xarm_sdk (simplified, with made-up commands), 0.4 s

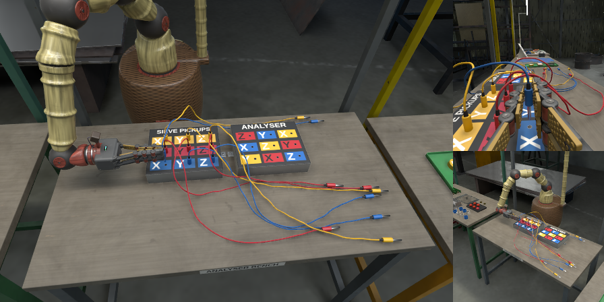R 548 20 120, 0 100 0, 100 0 0, 13. Base. Camera 1169 144 809, -66 10 -75, 11 99 3
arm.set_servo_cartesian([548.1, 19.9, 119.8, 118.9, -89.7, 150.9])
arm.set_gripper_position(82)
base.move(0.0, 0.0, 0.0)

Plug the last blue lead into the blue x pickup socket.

arm.set_servo_cartesian([547.8, 20.7, 113.8, 122.5, -89.7, 147.2])
arm.set_gripper_position(0)
base.move(0.1, -0.2, 0.0)
